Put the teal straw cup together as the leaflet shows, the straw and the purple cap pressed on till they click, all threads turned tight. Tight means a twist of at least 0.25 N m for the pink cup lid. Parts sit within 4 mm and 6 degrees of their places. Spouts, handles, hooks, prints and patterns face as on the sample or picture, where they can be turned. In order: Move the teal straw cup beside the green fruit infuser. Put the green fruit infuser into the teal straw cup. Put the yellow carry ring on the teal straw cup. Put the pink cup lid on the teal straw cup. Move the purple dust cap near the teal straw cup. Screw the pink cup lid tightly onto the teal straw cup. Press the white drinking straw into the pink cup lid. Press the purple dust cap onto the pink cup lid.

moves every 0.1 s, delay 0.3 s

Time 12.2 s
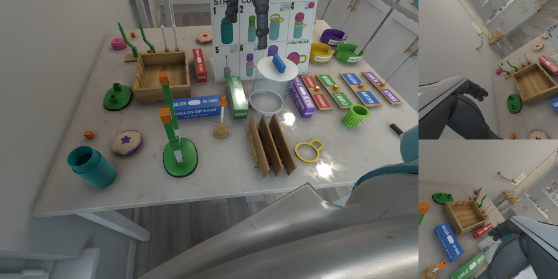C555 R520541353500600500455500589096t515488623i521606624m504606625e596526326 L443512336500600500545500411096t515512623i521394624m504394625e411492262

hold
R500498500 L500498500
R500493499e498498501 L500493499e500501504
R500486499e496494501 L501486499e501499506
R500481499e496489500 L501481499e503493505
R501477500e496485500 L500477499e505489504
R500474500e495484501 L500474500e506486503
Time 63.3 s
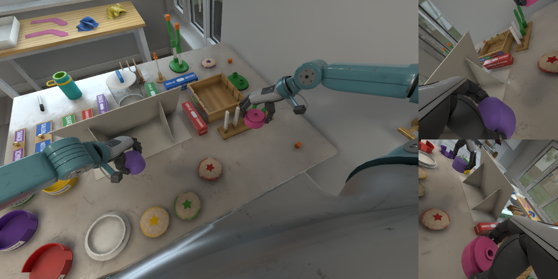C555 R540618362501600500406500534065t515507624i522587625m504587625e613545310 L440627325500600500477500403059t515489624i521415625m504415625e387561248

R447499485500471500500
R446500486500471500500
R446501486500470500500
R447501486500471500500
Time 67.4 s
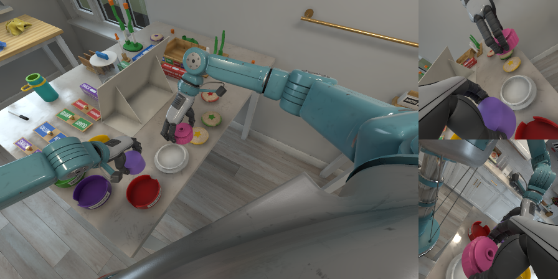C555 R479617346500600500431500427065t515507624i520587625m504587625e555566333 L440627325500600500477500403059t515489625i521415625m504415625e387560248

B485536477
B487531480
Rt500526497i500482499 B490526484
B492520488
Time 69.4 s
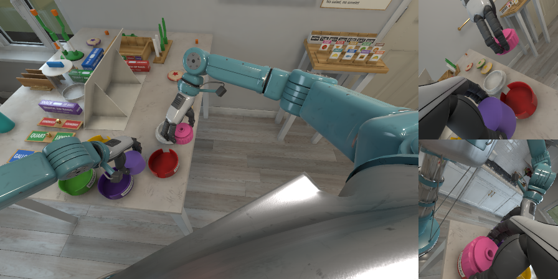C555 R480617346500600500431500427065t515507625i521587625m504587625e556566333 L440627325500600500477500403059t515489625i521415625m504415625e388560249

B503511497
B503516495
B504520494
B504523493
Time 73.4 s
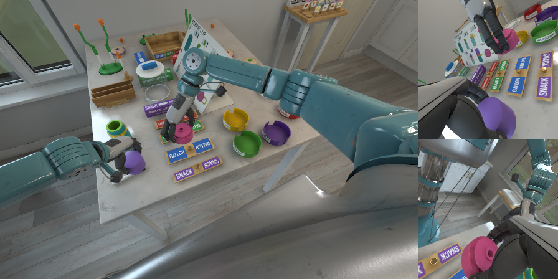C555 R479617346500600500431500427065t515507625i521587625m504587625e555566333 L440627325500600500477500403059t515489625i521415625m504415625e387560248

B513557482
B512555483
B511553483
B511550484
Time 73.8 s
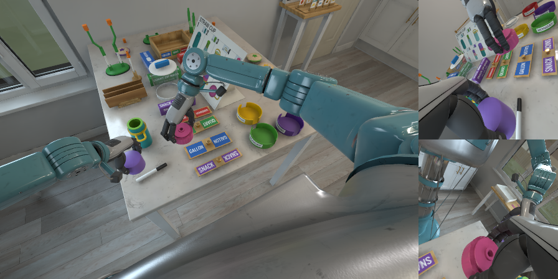C555 R479617346500600500431500427065t515507625i521587625m504587625e555566333 L440627325500600500477500403059t514489624i521415625m504415625e387560248

B510547485
B509545486
B509542487
Rt503526497m501492500 B508538488
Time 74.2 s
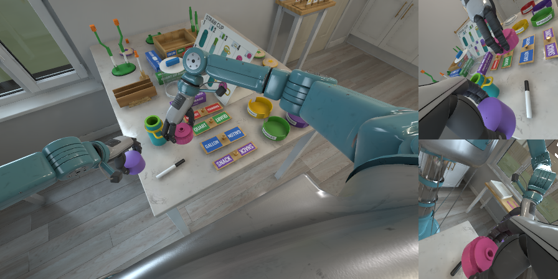C555 R479617346500600500431500427065t515507625i521587625m504587625e555566333 L440627325500600500477500403059t514489624i521415625m504415625e387560248

B507535489
B507532490
B506528491
B505525492
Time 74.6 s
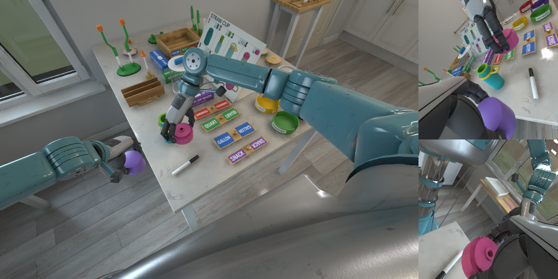C555 R479617346500600500431500427065t515507625i521587625m504587625e556566333 L440627325500600500477500403059t514489624i521415625m504415625e388560248

B504522493
B504518495
Lt502476496 B503514496
B502510497
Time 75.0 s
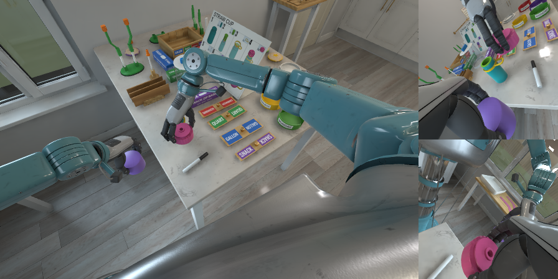C555 R479617346500600500431500427065t516507625i521587625m504587626e555566333 L440627325500600500477500403059t514489624i521415625m504415625e387560248

B501506498
B501503498
B503506493
B508515482
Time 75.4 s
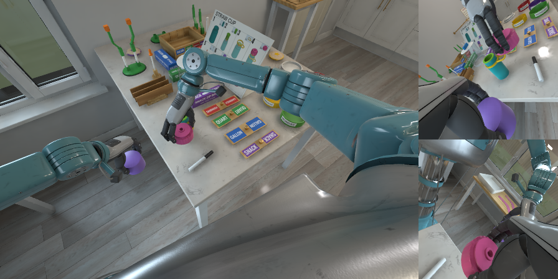C555 R479617346500600500431500427065t516507625i521587625m504587626e555566333 L440627325500600500477500403059t514489624i521415625m504415625e387560248

B514527468
B521538455
Rt500525497m500492499 B526546445
B529550439
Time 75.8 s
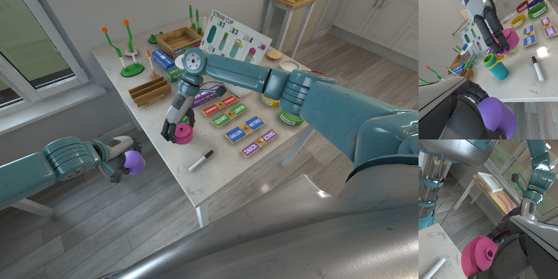C555 R479617346500600500431500427065t516507625i521587625m504587626e554566333 L439627325500600500477500403059t515489624i521415625m504415625e386560248

B529551437
B528549440
B525544446
B520537455
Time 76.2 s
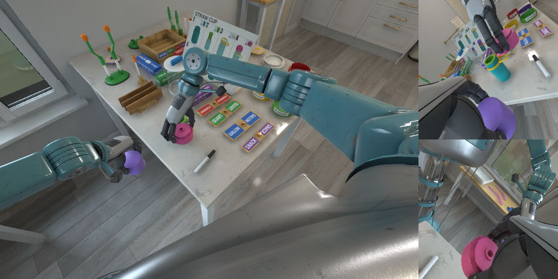C555 R479617346500600500431500427065t516507625i521587625m504587626e555566333 L440627325500600500477500403059t515489624i521415625m504415625e387560248

B514526467
Lt503475496 B508514482
B504505493
B506505492
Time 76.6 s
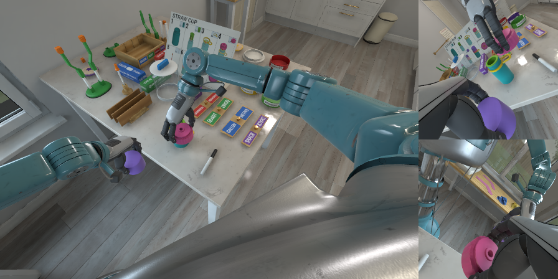C555 R480617346500600500431500427065t515507624i521587625m504587626e556566333 L440628325500600500477500403059t515489624i521415625m504415625e388560248

B513512481
B521521469
B528528458
B535533449
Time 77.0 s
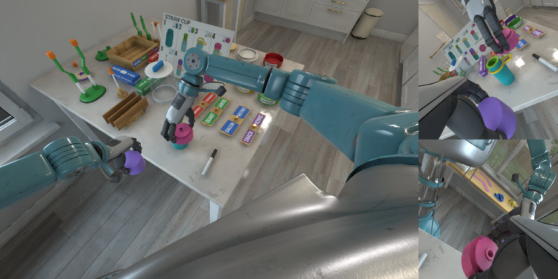C555 R479617346500600500431500427065t515507624i521587625m504587626e554566333 L440627325500600500477500403059t516489624i521415625m504415625e386560248

B540537442
B544540437
B547543433
B549544430
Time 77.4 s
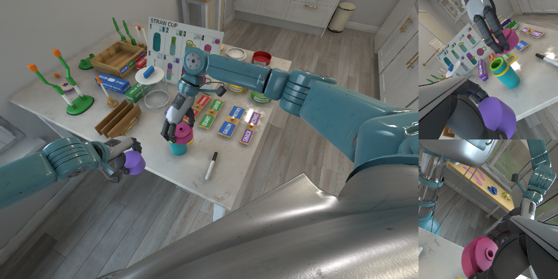C555 R479617346500600500431500427065t515507624i521587625m504587626e555566333 L440627325500600500477500403059t516489624i521415625m504415625e387560248

B549543430
B547542432
Lt500476496 B545540435
B541537440
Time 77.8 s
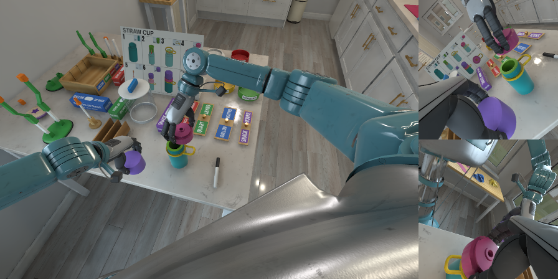C555 R479617346500600500431500427065t515507624i521587625m504587626e556566333 L440627325500600500477500403059t516489624i521415625m504415625e387560248

B536533447
B530528456
B523523465
B516516476
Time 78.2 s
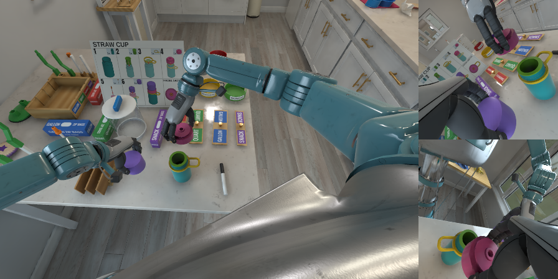C555 R479617346500600500431500427065t515507624i521587625m504587626e556566333 L440627325500600500477500403059t515489624i521415625m504415625e388560248

B509508487
hold
hold
hold
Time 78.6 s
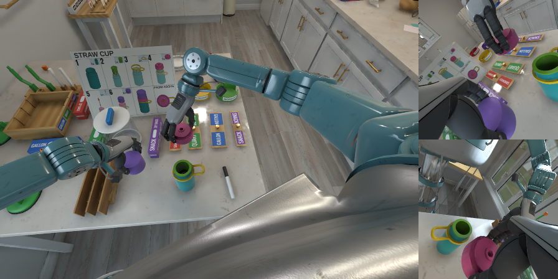C555 R480617346500600500431500427065t515507624i521587625m504587626e556566333 L440628325500600500477500403059t515489624i521415625m504415625e388560248

hold
hold
hold
hold
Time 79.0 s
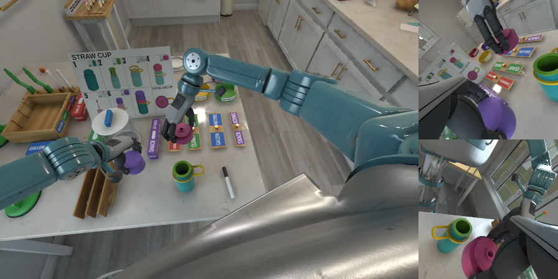C555 R479617346500600500431500427065t515507624i521587625m504587626e555566333 L440627325500600500477500403059t515489624i521415625m504415625e387560248

hold
hold
L499505501500505500500
L499512503500511500500
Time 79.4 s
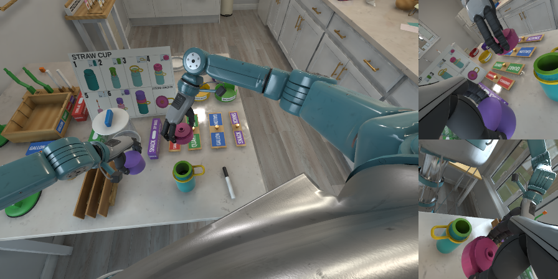C555 R479617346500600500431500427065t515507624i521587625m504587626e555566333 L440627325500600500477500403059t515489624i521415625m504415625e387560248

L499523505500519500500
L499531506499526500500
L498530507500526500500
L497525508501523500500
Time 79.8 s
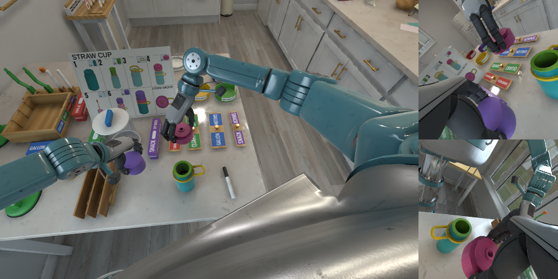C555 R479617346500600500431500427065t515507624i521587625m504587626e555566333 L440630325500600500470500405059t515489624i521415625m504415625e387560249

L497523507501521500500
L498526506500522500500
L499530504500526500500
L500528502500524500500
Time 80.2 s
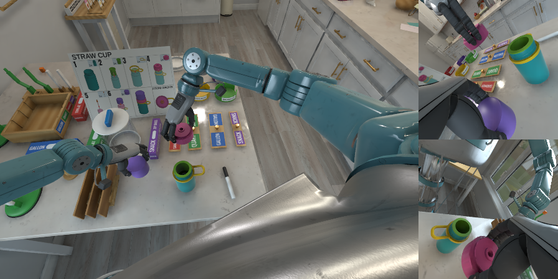C555 R479617346500600500431500427065t515507624i521587625m504587626e555566333 L439642328500600499438499421059t515489624i521415625m504415625e392559256

L500520501501517500500
L500513500501510500500
L499509500
L499507500
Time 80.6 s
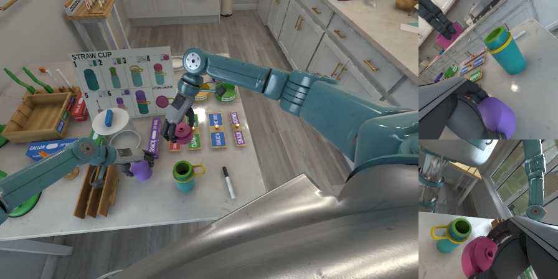C555 R479617346500600500431500427065t515507624i521587625m504587626e555566333 L438654330500600499416500446059t515489624i521415625m504415625e404571259

L499505500
L500503500
hold
L500501500500501500500
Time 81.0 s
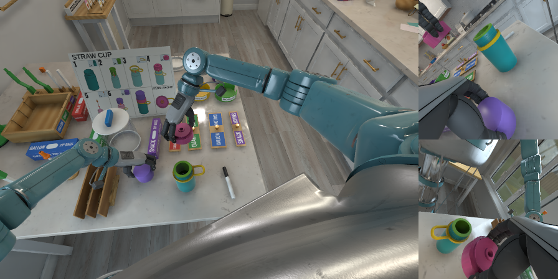C555 R479617346500600500431500427065t515507624i521587625m504587626e555566333 L438658330500600500411500454059t515489624i521415625m504415625e409575261

hold
hold
hold
R500501496500496500500 L499500500t501488499i500508500m500505500
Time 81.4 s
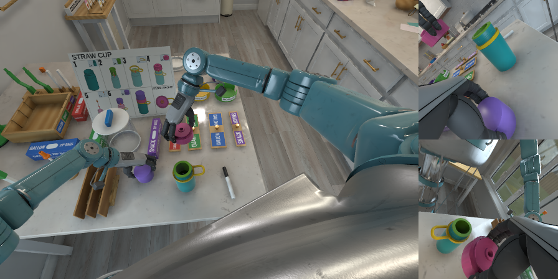C555 R479617346500600500431500427065t515507624i521587625m504587626e555566333 L438659330500600500411500455059t515489624i521415625m504415625e410575261

R500502491500490500500 L499499500t501500500i500501500m500501500
R500503484500482500500 L500499500t500501500i500499500m500499500
R500504478500475500500 Lt500501500i500498500m500498500
R500506473500471500500 Lt500501500i500498500m500498500
